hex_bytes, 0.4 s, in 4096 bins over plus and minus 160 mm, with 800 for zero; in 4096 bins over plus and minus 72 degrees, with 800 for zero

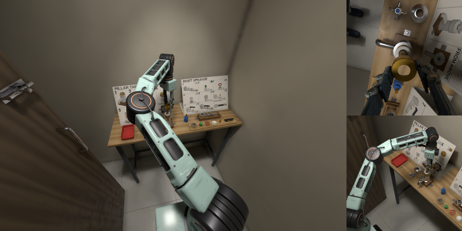R -32 470 646, 1 100 -1, -68 1 73, 47. Base. Camera 672, 0 67 75, 100 0 0

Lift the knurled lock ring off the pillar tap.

6AC7E489C7FB7FB9BFB9F800800800
